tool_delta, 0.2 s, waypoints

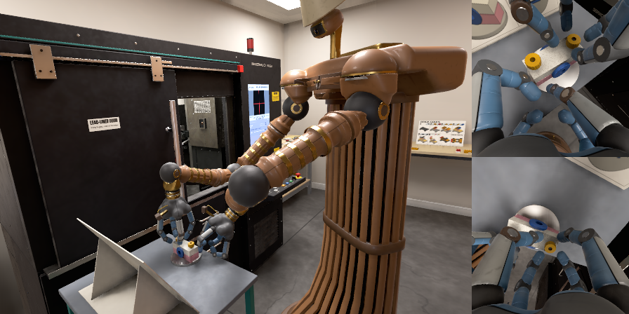R -274 550 978, 0 100 0, -45 0 89, 48, tips 0 -33 178, 32 1 179, 0 35 179, -33 1 179. L -177 605 963, -69 70 -17, -66 -51 56, 16, tips 0 1 179, 34 0 132, 0 -34 132, -34 0 132. Base. Camera 1492, -1 22 98, 100 5 0

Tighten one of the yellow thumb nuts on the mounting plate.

R491510453500500500499t500500500i501500500m500499501r500500500 L498498503501500500497t500497499i500500500m500500500r500500500 B500500500
